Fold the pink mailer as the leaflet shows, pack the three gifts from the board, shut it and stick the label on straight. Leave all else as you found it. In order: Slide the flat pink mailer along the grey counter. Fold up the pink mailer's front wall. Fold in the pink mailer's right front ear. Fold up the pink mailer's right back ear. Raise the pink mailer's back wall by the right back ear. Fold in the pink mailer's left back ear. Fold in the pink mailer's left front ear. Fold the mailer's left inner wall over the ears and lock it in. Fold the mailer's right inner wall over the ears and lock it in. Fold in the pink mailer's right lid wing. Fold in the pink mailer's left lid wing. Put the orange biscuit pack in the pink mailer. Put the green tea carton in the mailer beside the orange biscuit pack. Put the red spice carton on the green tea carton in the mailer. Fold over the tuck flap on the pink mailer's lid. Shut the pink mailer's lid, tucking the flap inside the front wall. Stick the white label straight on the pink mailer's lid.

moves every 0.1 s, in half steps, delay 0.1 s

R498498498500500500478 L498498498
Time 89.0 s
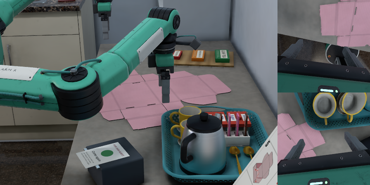C524 R513637549500600500503500400110e461601474 L465627671500600500502500400110e388586724

R474492501501500494500 L500502496493502493500
R437484507504500486463 L503510492482504484500
R412478510504500482500 L501514492474504477500
R406478511504500482477 L501516490473504475500
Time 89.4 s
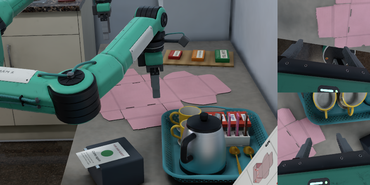C524 R505635550506600501503501400065e460601470 L466629671508599491500491400110e385588726

R408480512504500482500 L503516490473504475500
R408480510506498483477 L505514491472504477500
R408478510506498483500 L503512492476504481500
R408476510504500484476 L501508494482504484500
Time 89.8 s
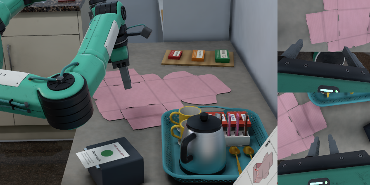C524 R485631553521598505504504400022e457601462 L467633669524592470494471405110e373596728

R408478510504500484500 L501504492489502489500
R408478512504500482500e496452498 L503500490
R433484506504500486500e496452500 L504496480
R470492503e498478498 L508494467500500502495
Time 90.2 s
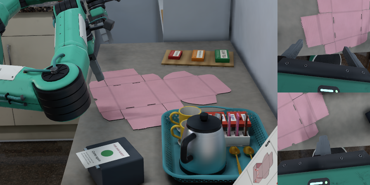C524 R466626555534594507505506400000e456595460 L468634667530588464491465407110e368599729

Re500496500 L516494449502500502500
R500498498 L522494434504498504493
L523492420505498507500e578458485
L524490410507500507496
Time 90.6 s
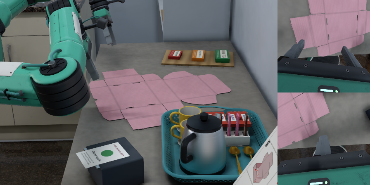C524 R464626555534594508505506400000e455592460 L472633656527590465492466406102e377595728

L527486406511498509500
L527486404513498512497
L529486403513498512500
L527486402515498514496e613442428
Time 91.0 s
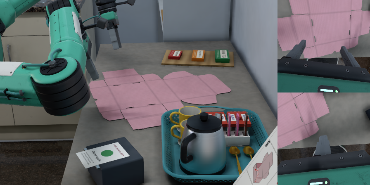C524 R464626555534594508505506400000e455592460 L478631635520594473496474404095e400584720

L527484402516498516500e610440416
L527482404518496516497e606446403
L527482406518496518500e599452393
L525478406520498518500e592456384
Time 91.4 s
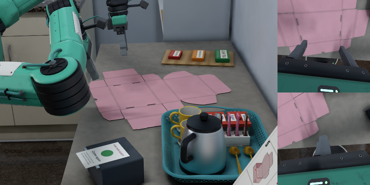C524 R464626555534594508505506400000e455591460 L485628614508599486501486401088e424571702

L516482431517498514500e565470409
L506492468
hold
hold
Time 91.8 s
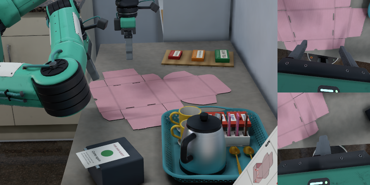C524 R464626555534594508505507400000e455591460 L488626602500600495503495400088e437564684

hold
hold
hold
R496498498 L498496500
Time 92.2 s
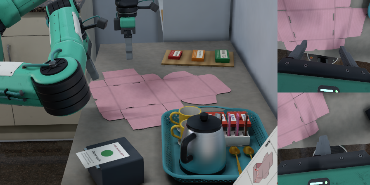C524 R464626555534594508505507400000e455591460 L488626602500600495503495400088e437564684

hold
hold
hold
B499501500
B494506499
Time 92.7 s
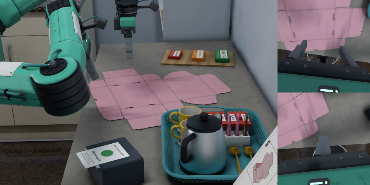C524 R464626555534594508505507400000e455591460 L488625602500600495503495400088e437564684

L496498500 B486515498
B476525496
B468534495
B463540494
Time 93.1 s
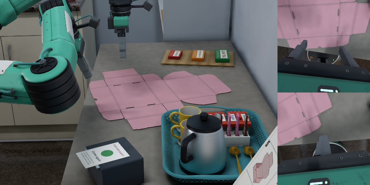C524 R456626561534594508504507400000e449591465 L480626608500600495502495400088e432564690

R498498504 B460543493
B459543493
B460542493
B465538494
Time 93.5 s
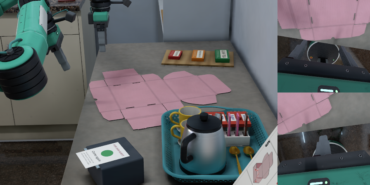C524 R438626578534594507502507400000e429591481 L463625624500600495500495400088e417564706

B471531495
B479522497
B488512498
hold
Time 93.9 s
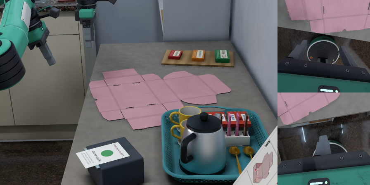C524 R426626589535594506501506400000e414591493 L452625635500600495499495400088e406564718

hold
hold
hold
hold
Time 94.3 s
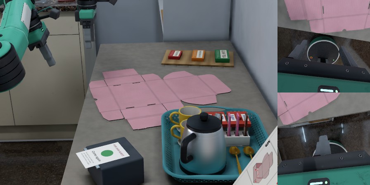C524 R426626588534594507501507400000e413591494 L452626634500600495498495400088e405564719

hold
hold
hold
R487530505500500496500 L539518492502492500500
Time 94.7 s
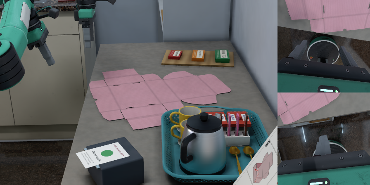C524 R426626589534594506501507400000e413591494 L452625635500600495498495400088e405564719

R477562509499500490500 L580536487502484500500
R475576509499500488500 L599546483504482500500e546526437
R475574511501500488500 L597548483504482498500e544526433
R471572511501498488500 L592550484504484498500e544534431
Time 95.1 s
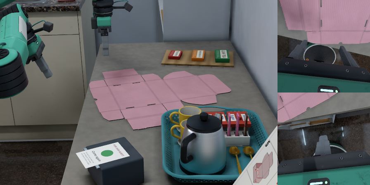C524 R422639591541591506501506400000e414597496 L469634632500600497509497400088e411568711

R471572511499498490500 L588552486504484498500e542542430
R473574511499500490500 L580556487502484498500e538544432
R475570511501500490500 L570560488502488498500
R483540506501500494500 L553558492502490498500
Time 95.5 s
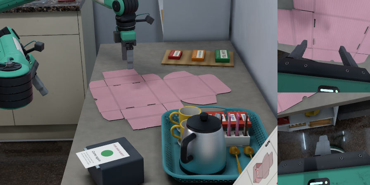C524 R416656593548587506502506400000e417607500 L487646629499600499521499402088e420576696

R494512501 L535558494
L516558498500496498500
L506558499e508536487
L502554500e508526485
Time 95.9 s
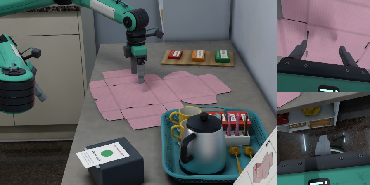C524 R415659593550587506502506400000e417611502 L494659627500600500525500403088e424585689

L498546500e505526491
L496536500e505524493
L498528502
L498520502
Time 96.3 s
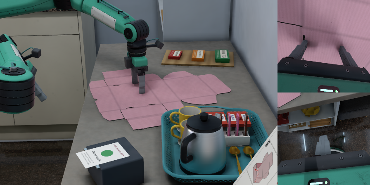C524 R415659594550587506502506400000e417611502 L494668627500600499525499403087e425590687

R500500500
hold
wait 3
R502500502
hold
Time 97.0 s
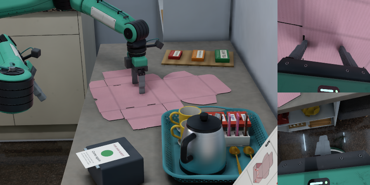C524 R415659593550587506502506400000e417611502 L494668627500600499525499403087e425590687

R502498502
hold
hold
R500500500 L460522499502516500500
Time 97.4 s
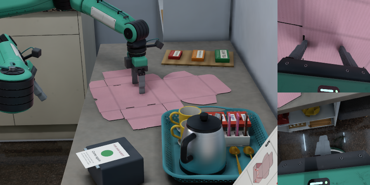C524 R415659594550587506502506400000e417611502 L494668627500600499525499403087e425590687

L422522499502530500500
L404524497502532502500
L500498500500500500500
hold
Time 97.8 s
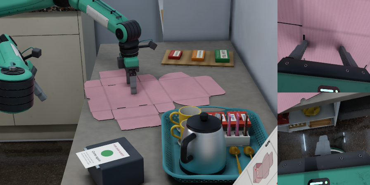C524 R415659594550587506502506400000e417611502 L488668627501600500517499401088e424588692

hold
hold
hold
L498506500
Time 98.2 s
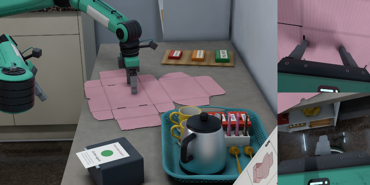C524 R415659594550587506502506400000e417611502 L488668627501600500516499401088e423588692

L492512501500502500500
L468514500500510500500
L440516497500520500500
L428516498502524502500e491494527
